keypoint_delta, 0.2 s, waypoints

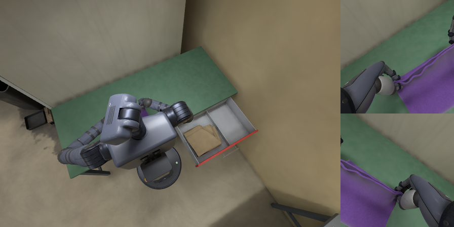R -233 1263 578, -7 99 -15, -52 9 85, 0, tips 13 48 121, 22 58 126, 3 58 126, -13 50 122, -28 52 109. L -435 1259 470, 21 98 0, 40 -9 -91, 0, tips 15 -37 126, 22 -53 126, 9 -52 126, -13 -47 122, -27 -49 109. Base. Camera 2183, 1 92 38, 100 -1 0

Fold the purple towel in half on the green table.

R497505504503499499503500499t508532480i497475488m502485493r500500500l500500500 L498505504499500500502500492t507451471i496528486m496514492r500499500l500499500 B500500500
